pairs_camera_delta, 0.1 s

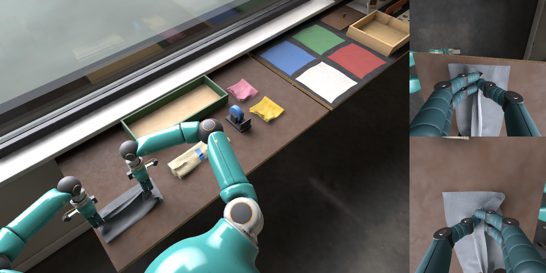R -245 215 1175, 11 70 70, 57 53 -62, 0, tips 0 -4 143, 12 2 144, -12 6 146. L -416 329 1093, 13 69 71, -61 -51 61, 0, tips 0 6 143, 12 -6 145, -12 -7 146. Base. Camera 1119, -2 -60 -80

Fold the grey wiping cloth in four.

R: position x=-4 y=+1 z=+8 rotation rx=-0.2 ry=+0.1 rz=-0.7 thumb thumb_x=+0 thumb_y=+7 thumb_z=-4 index index_x=+0 index_y=-4 index_z=-2 middle middle_x=+0 middle_y=-7 middle_z=-3 | L: position x=-5 y=+1 z=+8 rotation rx=-0.6 ry=+0.3 rz=-0.2 thumb thumb_x=+0 thumb_y=-8 thumb_z=-3 index index_x=+0 index_y=+6 index_z=-3 middle middle_x=+0 middle_y=+8 middle_z=-3
